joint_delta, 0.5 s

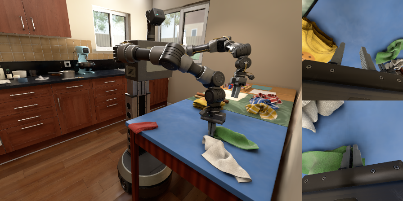R joints 92 -4 -127 59 -56 16 64, 625 -55 859, 7 1 -100, -99 -9 -8, 4. L joints 106 32 -115 84 -66 20 4, 599 261 1001, 2 -17 -99, 65 -75 14, 39. Torso joints 765. Base. Camera 905 -738 1266, -71 62 -33, 66 75 2

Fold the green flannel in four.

R499500499499500500499496 L500500500499500500500500 B500500500
